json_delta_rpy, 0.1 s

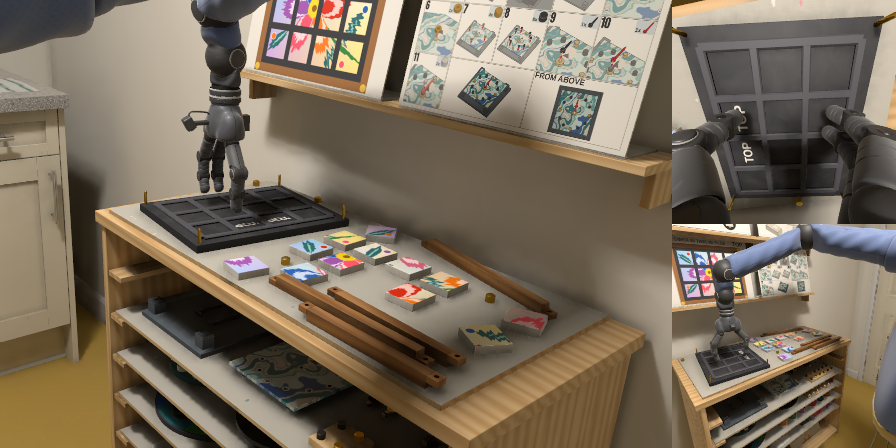R 787 9 72, 0 0 -100, 45 89 0, 109, tips 0 -67 177, 15 65 178, -15 65 178. Base. Camera -245 -902 493, 80 50 -33, 55 -83 7

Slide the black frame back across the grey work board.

{"arm": {"position": {"x": 0.0, "y": -0.1, "z": -5.8}, "rotation": {"roll": -0.1, "pitch": 0.1, "yaw": 0.1}}}
